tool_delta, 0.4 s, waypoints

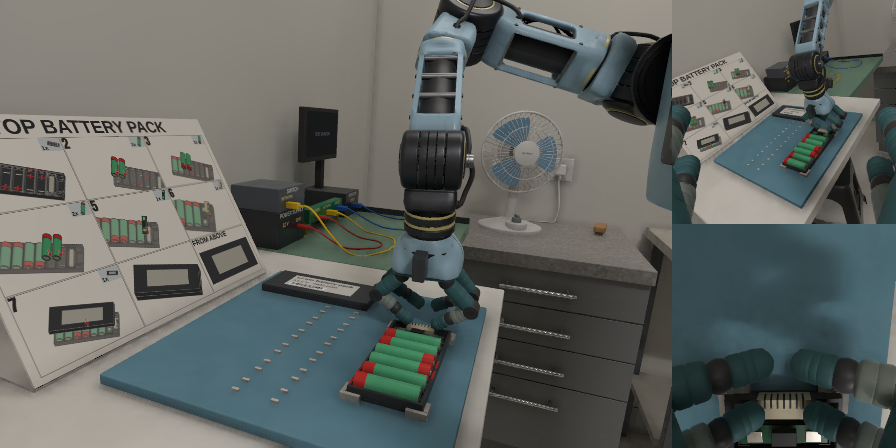R 127 256 563, 8 98 18, 92 0 -38, 8, tips 19 -13 106, 19 11 105, -19 19 109, -19 -19 109. L 172 -13 149, -29 7 95, 93 26 26, 112, tips 19 66 131, 19 -66 131, -19 -66 131, -19 66 131. Base. Camera 276, 1 22 98, 100 -4 0

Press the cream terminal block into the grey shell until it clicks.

R500500501500501500530t500486505i500515506m500509503r500491503 L500499500500500500500
